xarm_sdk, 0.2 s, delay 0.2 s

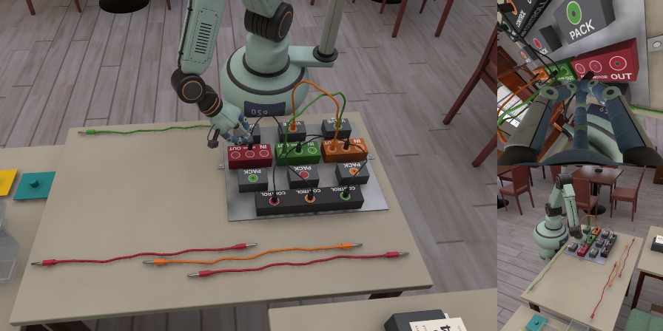R 312 -53 117, -8 59 -80, -77 -55 -33, 0, tips 0 -6 147, 6 4 147, -7 6 148. Base. Camera 1067 -35 884, -65 -1 -76, -3 100 1
arm.set_servo_cartesian([311.9, -52.7, 116.9, -157.5, 29.6, -42.7])
arm.set_gripper_position(0)
arm.move_thumb(0.0, -6.0, 147.2)
arm.move_index(6.0, 4.0, 147.0)
arm.move_middle(-6.7, 5.7, 148.1)
base.move(0.0, 0.0, 0.0)

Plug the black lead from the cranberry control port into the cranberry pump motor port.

arm.set_servo_cartesian([314.3, -52.6, 107.3, -157.6, 29.6, -42.6])
arm.move_thumb(0.0, 1.3, 143.3)
arm.move_index(-3.0, -1.9, 141.9)
arm.move_middle(3.3, -2.3, 142.1)
